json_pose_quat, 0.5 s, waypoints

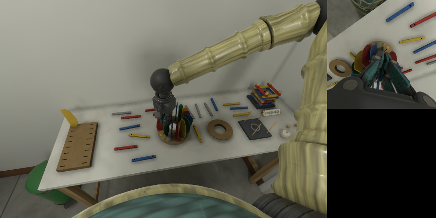R 553 -146 188, 6 -7 -100, 77 64 0, 2. Base. Camera 127 -22 728, 66 -18 -73, -26 -97 0
{"arm": {"position": [0.553, -0.146, 0.188], "rotation": [0.041, 0.426, 0.903, -0.021], "gripper": 0.002}, "base": [0.000, 0.000, 0.000]}

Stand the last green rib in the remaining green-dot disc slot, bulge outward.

{"arm": {"position": [0.552, -0.146, 0.177], "gripper": 0.000}}
